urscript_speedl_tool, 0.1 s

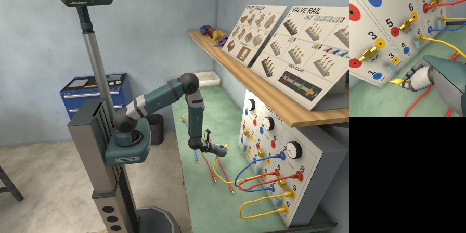R 262 799 908, 50 45 73, 67 33 -66, 0, tips 16 36 125, 16 55 126, 6 43 70. Base. Camera 909, -3 52 86, 100 6 0

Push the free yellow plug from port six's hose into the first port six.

speedl(in_tool([0.086, 0.153, -0.188, -0.40, 0.27, 0.88]), a=5)
rq_move(255)
set_thumb([0.000, 0.000, 0.000])
set_index([0.000, 0.000, 0.000])
set_middle([0.000, 0.000, 0.000])
set_base([0.000, 0.000, 0.00])
